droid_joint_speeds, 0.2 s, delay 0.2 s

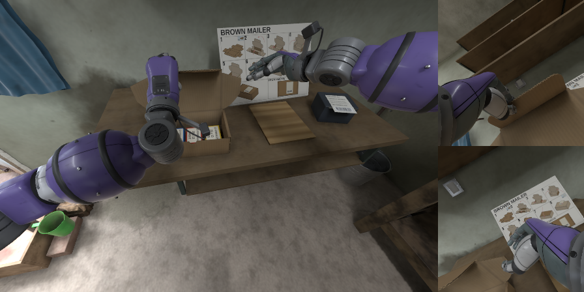R joints 128 67 -102 105 51 -24 116, 643 -209 1032, 40 76 -50, 88 -47 0, 36, tips 15 21 124, 21 72 126, 4 72 125, -12 73 122. L joints 91 30 -76 113 -41 -73 87, 625 17 1062, 95 -6 -32, -32 2 -95, 0, tips 15 -41 123, 21 -52 126, 5 -53 125, -12 -53 122. Torso joints 370. Base. Camera 181 -15 1248, 66 -13 -74, -19 -98 0

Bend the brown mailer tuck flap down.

[0.00, 0.00, 0.00, 0.00, 0.00, 0.00, 0.00, 0.62, 0.000, 0.000, 0.000, 0.000, 0.000, 0.000, 0.000, 0.000, 0.000, 0.000, 0.000, 0.000, -0.16, -0.09, -0.14, -0.44, -0.84, -0.04, 0.58, 1.00, 0.000, 0.000, 0.000, 0.000, 0.000, 0.000, 0.000, 0.000, 0.000, 0.000, 0.000, 0.000, 0.000, 0.000, 0.000, 0.00]
